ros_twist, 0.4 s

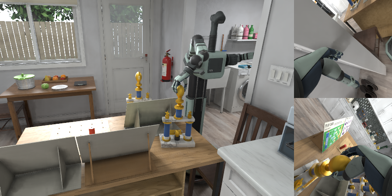R 522 -537 1152, -1 -1 -100, 2 -100 1, 44, tips 10 9 105, 20 65 105, 5 65 105, -9 36 47. L 218 401 1048, 0 1 -100, -77 64 0, 81, tips 13 10 103, 18 -89 104, 3 -90 105, -11 -90 102. Base. Camera 1507 -1069 1507, -89 29 -34, 31 95 1

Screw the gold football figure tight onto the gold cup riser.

right_twist: {linear: {x: -0.001, y: 0.001, z: 0.000}, angular: {x: 0.01, y: 0.00, z: -0.24}}
right_gripper: {position: 0.029}
right_thumb: {thumb_x: 0.003, thumb_y: 0.003, thumb_z: 0.000}
right_index: {index_x: 0.000, index_y: 0.000, index_z: 0.000}
right_middle: {middle_x: 0.000, middle_y: 0.000, middle_z: 0.000}
right_ring: {ring_x: 0.000, ring_y: 0.000, ring_z: 0.000}
left_twist: {linear: {x: 0.000, y: 0.000, z: 0.000}, angular: {x: 0.00, y: 0.00, z: 0.00}}
left_gripper: {position: 0.081}
left_thumb: {thumb_x: 0.000, thumb_y: 0.000, thumb_z: 0.000}
left_index: {index_x: 0.000, index_y: 0.000, index_z: 0.000}
left_middle: {middle_x: 0.000, middle_y: 0.000, middle_z: 0.000}
left_ring: {ring_x: 0.000, ring_y: 0.000, ring_z: 0.000}
cmd_vel: {linear: {x: 0.000, y: 0.000}, angular: {z: 0.000}}
